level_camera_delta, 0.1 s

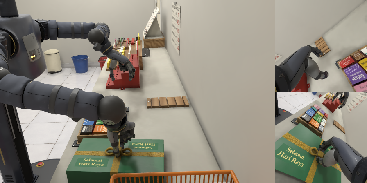R -83 472 659, 0 100 0, 9 0 100, 20, tips 15 29 124, 24 63 125, 6 64 125, -10 40 65, -21 40 58. L -92 385 1101, 0 100 -1, -100 0 2, 66, tips 15 -6 124, 24 -87 125, 6 -87 125, -10 -41 64, -22 -40 57. Base. Camera 535, -2 38 92, 100 4 0

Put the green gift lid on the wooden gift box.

R500500500500500500485t501511497i499494498m499496499r500500497l501500497 L533479537500500500499t500500500i500500500m500501500r500500501l500500502 B500500500
